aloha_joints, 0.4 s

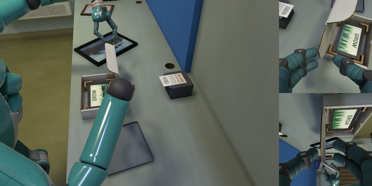R joints 62 59 -28 110 97 -66 -118, 500 -81 217, 14 74 -65, -98 18 -1, 24, tips 0 -21 145, 12 20 146, -12 20 146. L joints 75 76 -45 79 -57 79 -156, 557 277 224, 7 -65 -76, -99 -11 1, 24, tips 0 21 146, 12 -20 146, -12 -20 147. Torso joints 434. Base. Camera 360 -697 787, 25 68 -69, 94 -35 -1
[1.308, 1.332, -0.787, 1.385, -0.994, 1.372, -2.722, 0.19, 0.000, 0.021, 0.146, 0.012, -0.020, 0.146, -0.012, -0.020, 0.147, 1.088, 1.025, -0.497, 1.914, 1.686, -1.149, -2.060, 0.19, 0.000, -0.021, 0.145, 0.012, 0.020, 0.146, -0.012, 0.020, 0.146, 0.434, 0.000, 0.000, 0.000]

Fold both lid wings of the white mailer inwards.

[1.322, 1.288, -0.807, 1.361, -1.016, 1.377, -2.717, 0.19, 0.000, 0.021, 0.145, 0.012, -0.020, 0.146, -0.012, -0.020, 0.146, 1.109, 0.978, -0.526, 1.862, 1.676, -1.151, -2.071, 0.19, 0.000, -0.021, 0.145, 0.012, 0.020, 0.147, -0.012, 0.020, 0.146, 0.434, 0.000, 0.000, 0.000]
